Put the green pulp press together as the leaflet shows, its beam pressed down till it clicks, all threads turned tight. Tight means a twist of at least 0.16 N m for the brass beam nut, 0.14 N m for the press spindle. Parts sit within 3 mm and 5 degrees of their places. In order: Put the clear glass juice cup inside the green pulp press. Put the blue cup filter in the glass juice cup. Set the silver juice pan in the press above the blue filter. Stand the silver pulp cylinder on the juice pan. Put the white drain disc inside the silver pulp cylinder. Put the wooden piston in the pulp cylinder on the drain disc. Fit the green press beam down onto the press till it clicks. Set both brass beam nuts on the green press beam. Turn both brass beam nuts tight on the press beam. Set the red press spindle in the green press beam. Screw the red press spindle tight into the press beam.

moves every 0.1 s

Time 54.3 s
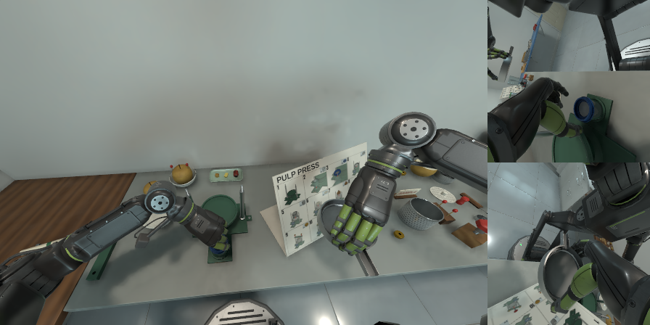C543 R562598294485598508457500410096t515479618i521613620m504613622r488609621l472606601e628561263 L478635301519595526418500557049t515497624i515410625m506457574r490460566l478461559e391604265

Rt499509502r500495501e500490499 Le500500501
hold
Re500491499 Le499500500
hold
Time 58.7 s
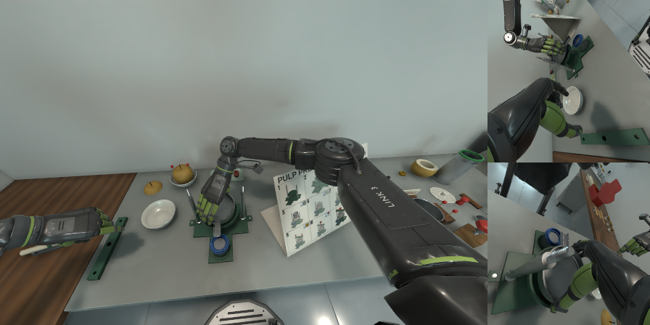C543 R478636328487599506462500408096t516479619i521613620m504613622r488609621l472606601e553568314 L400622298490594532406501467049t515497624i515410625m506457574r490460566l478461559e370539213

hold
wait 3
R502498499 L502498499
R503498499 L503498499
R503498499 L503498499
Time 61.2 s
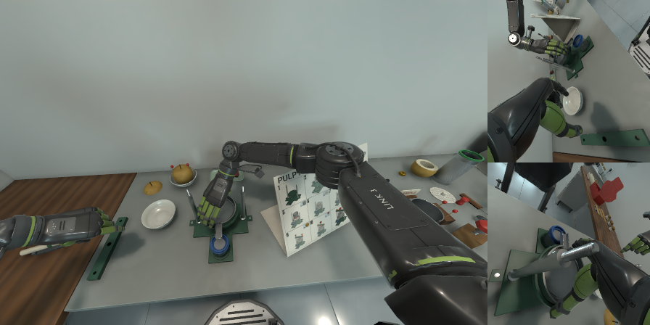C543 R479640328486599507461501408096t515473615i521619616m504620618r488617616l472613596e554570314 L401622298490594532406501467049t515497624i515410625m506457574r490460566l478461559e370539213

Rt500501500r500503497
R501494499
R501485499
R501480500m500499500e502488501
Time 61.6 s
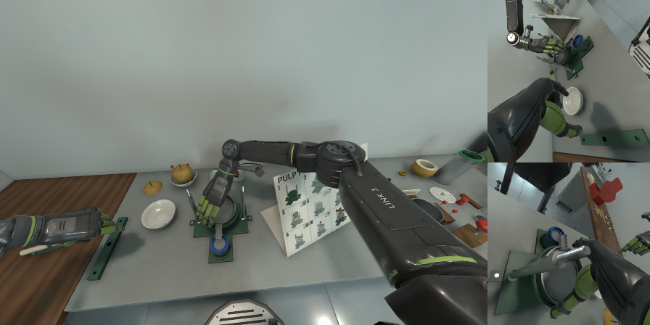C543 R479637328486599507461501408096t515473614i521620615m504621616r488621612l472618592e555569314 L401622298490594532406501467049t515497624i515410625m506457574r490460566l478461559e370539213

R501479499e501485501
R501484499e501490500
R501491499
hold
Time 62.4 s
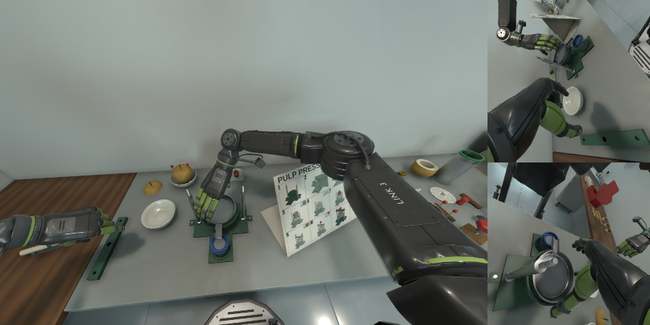C543 R479627328486599507461501408096t515475616i521618616m504618618r488619614l472615594e556563315 L401622298490594532406501467049t515497624i515410625m506457574r490460566l478461559e370539213

R501461499t500504503i500496503m500496503r500496503l500496504
R501453499i500497502m500497502r500496503l500498502e502474499
R501447499t500501501e499471499
R502447499t500502501m500499501e500472497
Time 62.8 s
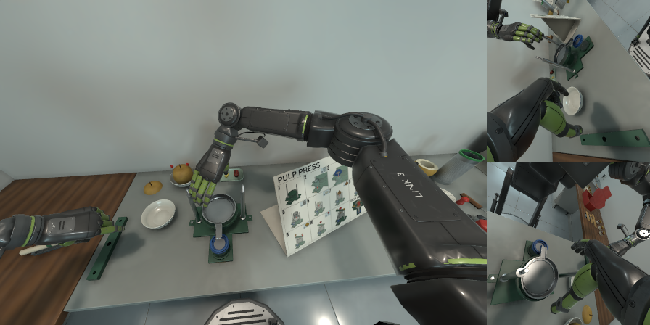C543 R479609329486599507461501408096t515478618i521615619m504614620r488615617l472612597e557553315 L401621298490594532406501467049t515497624i515410625m506457574r490460566l478461559e370539213

R503447499t500503500i500497501m500499500e500473496
R505447499500501500500t500499499i500499500m500500501e500475496
R511448499500503500500t500502501e506475495
R520453499500505500500t500509504i500496502m500497501e516476493
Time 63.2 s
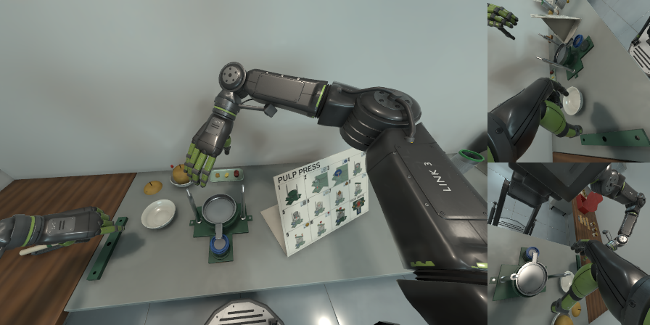C543 R482584329486599508457501410096t515481619i521613619m504614621r488614617l472612597e559541313 L401622298490594532406501467049t515497624i515410625m506457574r490460566l478461559e370539213

R532461498501508500500t500517505i500492503m500495501e531480491
R542471498501512500500t500497499i500501500m500501499e542486489
R549484499501514500500e550492485
R552496499501515500500i500506498e553498482
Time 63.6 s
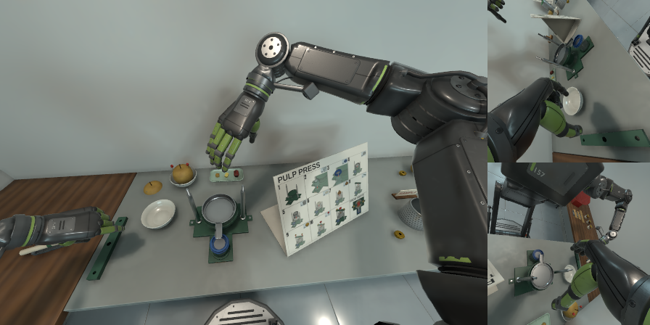C543 R500573329488599512441503419096t515482619i521612620m504614621r488614617l472612597e577534307 L401621298490594532406501467049t515497624i515410625m506457574r490460566l478461559e370539213

R552503499501516500500m500501500e553503479
R552507500501516500500e550506476
R552510500501516500500e548509472
R552510499501516500500e545510469
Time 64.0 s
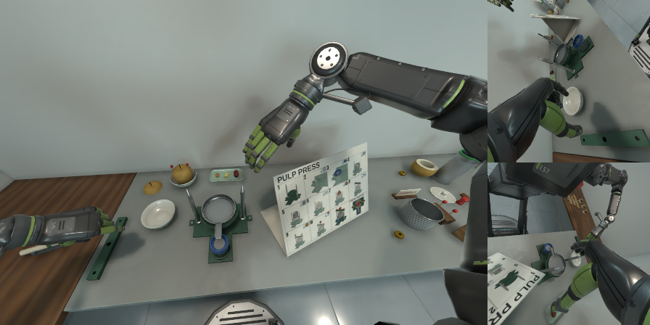C543 R523577329491598516423504436096t515480619i521614619m504614621r488614617l472612597e600537296 L401621298490594532406501467049t515497624i515410625m506457574r490460566l478461559e369539213

R551509499502517500500
R551509499502518500500
R552510499501518500500
R552509499501518500500e530512462
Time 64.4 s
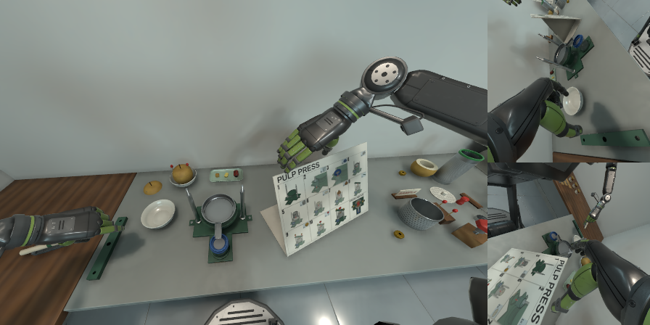C543 R546582329496598521409505459096t515480619i521614619m504614621r488614617l472612597e617543281 L400621298490594532406501467049t515497624i515410625m506457574r490460566l478461559e369539213

R550509499501518499500
R549509499502518499500
R549509500502518500500
R549509500502518500500
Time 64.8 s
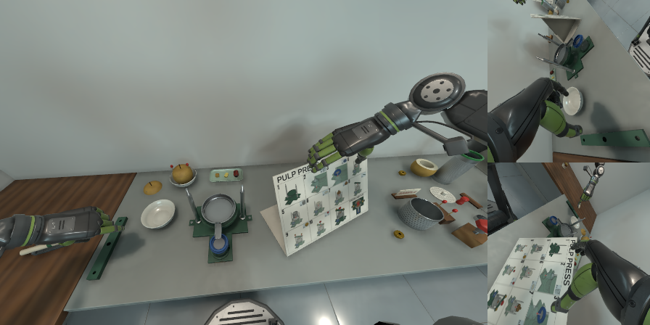C543 R568586329502597524401505486096t515480619i521614619m504614621r488614617l472612597e627550264 L400621298490594532406501467049t515497624i515410625m506457574r490460566l478461559e369539213

R550509500501518499500
R549509500501518499500
R549509500502518500500
R549509500502518500500
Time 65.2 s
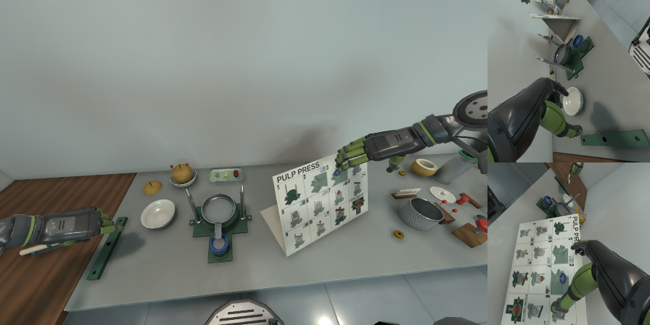C543 R590590329509597524401505514096t515480619i521614619m504614621r488614617l472612597e632557250 L400621298490594532406501467049t515497624i515410625m506457574r490460566l478461559e369539213

R549509500502518499500
R550509500502518499500
R550509500502518500500
R550509501502518500500e500510483
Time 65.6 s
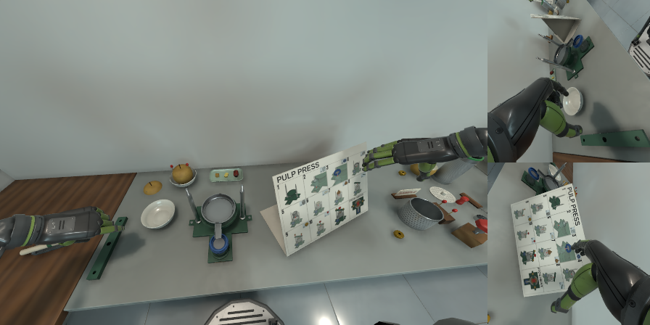C543 R612595329516596524409505541096t515480619i521614619m504614621r488614617l472612597e633562240 L400621298490594532406501467049t515497624i515410625m506457574r490460566l478461559e369539213

R550510501501517499500e499510488
R550509501501517499500
R551509501502517500500
R551510501502517500500
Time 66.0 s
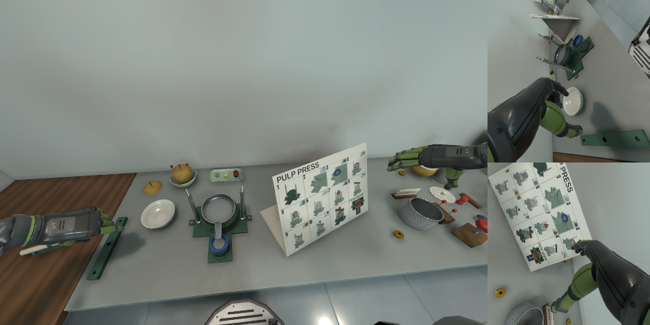C543 R632599329521595521421504561096t515480619i521614619m504614621r488614617l472612597e633565235 L400621298490594532406501467049t515497624i515410625m506457574r490460566l478461559e369539213

R550510501502516499500
R549511501501516499500
R548516501501515499500
R546520501502514499500
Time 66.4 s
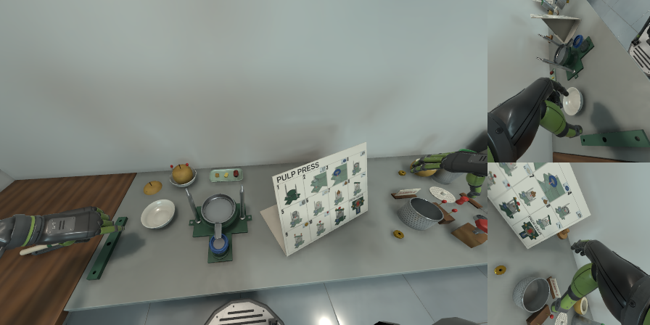C543 R657606329527595516440503580096t515480619i521614619m504614621r488614617l472612597e633564235 L400621298490594532406501467049t515497624i515410625m506457574r490460566l478461559e369539213

R542527501501512500500
R536534501501510500500
R524540502501507499500
R513543501501504499500
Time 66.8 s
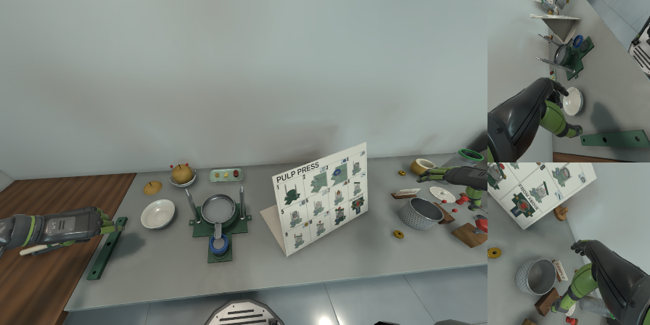C543 R671622329529595514450502587096t515480619i521614619m504614621r488614617l472612597e633563240 L400621298490594532406501467049t515497624i515410625m506457574r490460566l478461559e369539213

R506535500
R502524500
R499512500500500500500
R498504499
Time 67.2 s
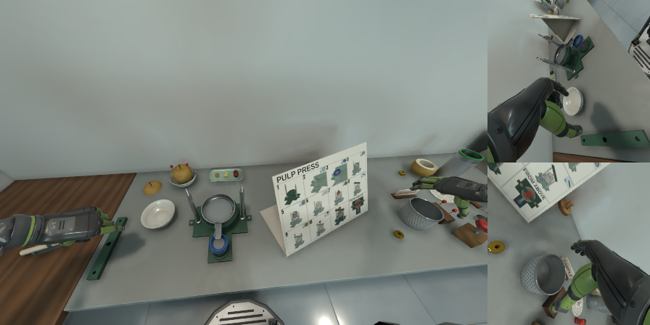C543 R672632329529595514451502587096t515480619i521614619m504614621r488614617l472612597e632562244 L400621298490594532406501467049t515497624i515410625m506457574r490460566l478461559e369539213

hold
hold
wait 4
R498498501
hold
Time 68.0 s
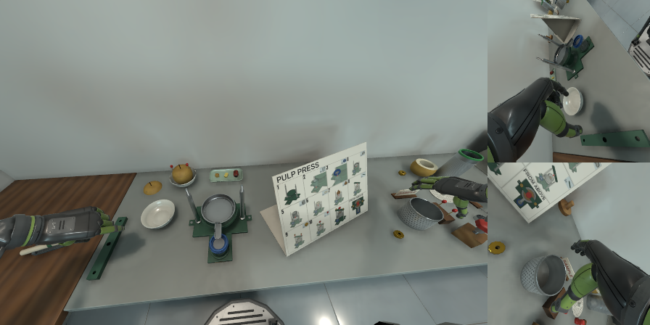C543 R672632329529595514451502587096t515480619i521614619m504614621r488614617l472612597e632562244 L400621298490594532406501467049t515497624i515410625m506457574r490460566l478461559e369539213

hold
R499499500
hold
R499503499
R499511498
R499517498
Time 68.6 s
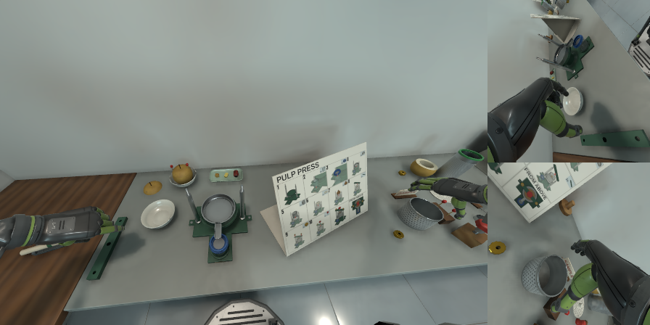C543 R671634329529595514451502587096t515480619i521614619m504614621r488614617l472612597e632562244 L400621298490594532406501467049t515497624i515410625m506457574r490460566l478461559e369539213

R499519499
R499519499500501499500
R499518499
R499516500500500500500
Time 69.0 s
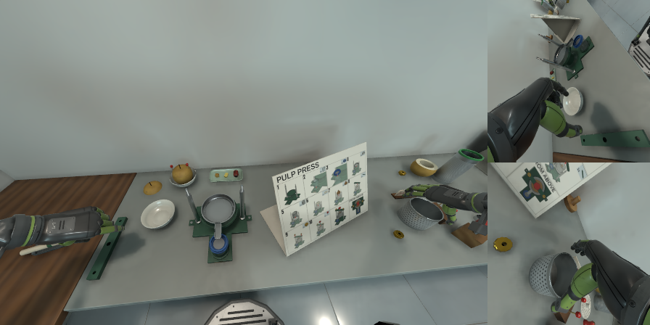C543 R671643329530594514452502587096t515480619i521614619m504614621r488614617l472612597e632562248 L400621298490594532406501467049t515497624i515410625m506457574r490460566l478461559e369539213

R500514500
R499511500e498505507
hold
hold
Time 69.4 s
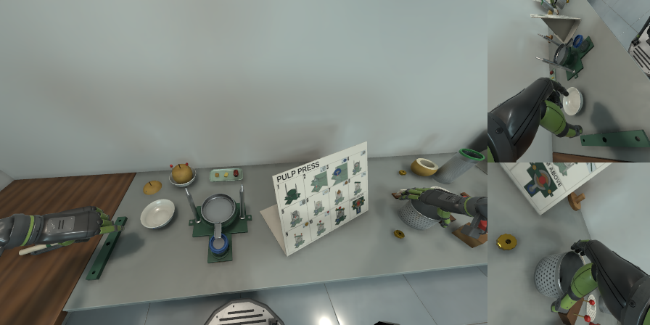C543 R671647329530595514451502587096t515480619i521614619m504614621r488614617l472612597e631563251 L400621298490594532406501467049t515497624i515410625m506457574r490460566l478461559e369539213

hold
Rt500506503i500495503m500495503r500495503l500496503
hold
Rt500505503i500495503m500495503r500495503l500496503
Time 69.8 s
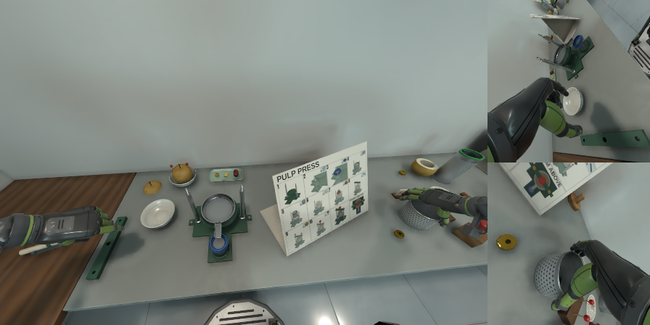C543 R671647329529595514451502587096t515484621i521611622m504611623r488611619l472609599e631563251 L400621298490594532406501467049t515497624i515410625m506457574r490460566l478461559e369539213

Rt500503502i500495503m500495502r500495502l500494504
Rt500498499i500495503m500495502r500495501l500494504
Ri500495502m500495501r500495501
Ri500499500m500495500r500494500l500497502
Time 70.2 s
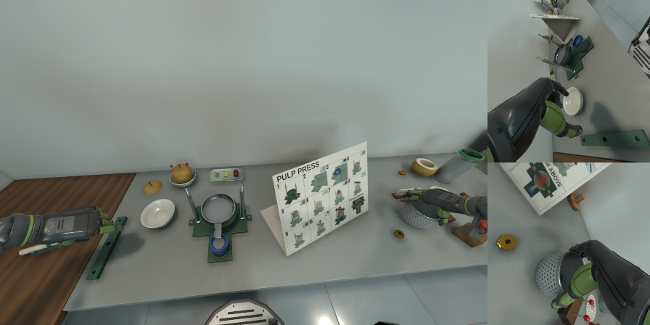C543 R671647329529595514451502587096t515484621i521605625m504605625r488605621l472602603e631563251 L400621298490594532406501467049t515497624i515410625m506457574r490460566l478461559e369539213

Ri500502499m500495500r500494500l501496502
Rm500495500r500495500
Rm500495500r500494500l500497501
Rm500495500r500494500l500498501
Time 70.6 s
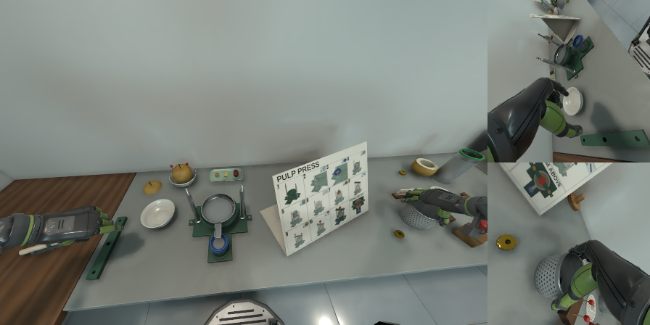C543 R671647329529595514451502587096t515482620i521603625m504598625r488597621l472598605e631563251 L400621298490594532406501467049t515497624i515410625m506457574r490460566l478461559e369539213

Rm500495500r500494500
Rm500495500r500494500l500504498
Rt500504501i500499500m500499500r500501500l500498501
Rt500514504i500495502m500499500
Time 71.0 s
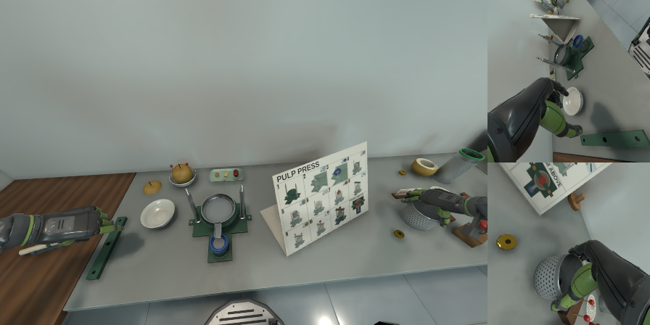C543 R671647329530595514451502587096t516482620i521602625m504595625r488593621l472599605e631563251 L400621298490594532406501467049t515497624i515410625m506457574r490460566l478461559e369539213

Rt499523505i500491502m500496500
Rt500523504i500491502m500493500r500498501
Ri500491502m500488500r500493501l500499501
Rt500517503m500486500
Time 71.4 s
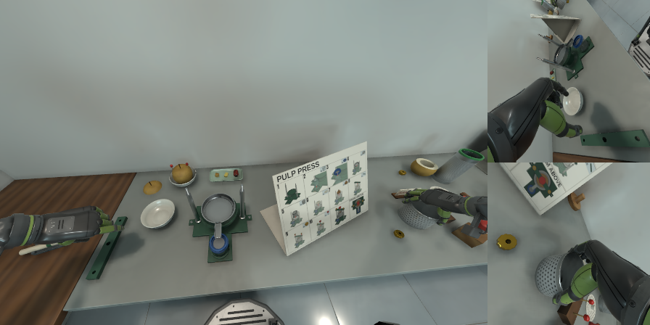C543 R671647329530594514451503587093t516491623i521599626m504598625r487597621l472595607e631563251 L400621298490594532406501467049t515497624i515410625m506457574r490460566l478461559e369539213

Ri499490502r501493501
R500500499t498517503
R500495499
R499483499
